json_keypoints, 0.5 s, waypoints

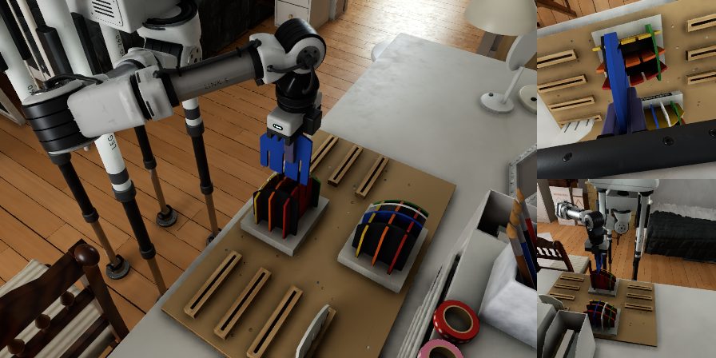R 588 -82 243, 0 0 -100, 4 100 0, 4. Base. Camera 828 -584 773, -34 59 -73, 86 51 1
{"arm": {"points": [587.2, -82.2, 362.9, 587.2, -94.1, 242.9, 588.3, -70.0, 242.9]}, "base": [0.0, 0.0, 0.000]}

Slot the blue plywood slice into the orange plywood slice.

{"arm": {"points": [587.5, -81.7, 294.8, 588.0, -91.8, 174.8, 588.9, -71.7, 174.8]}, "base": [-0.1, 0.1, 0.000]}
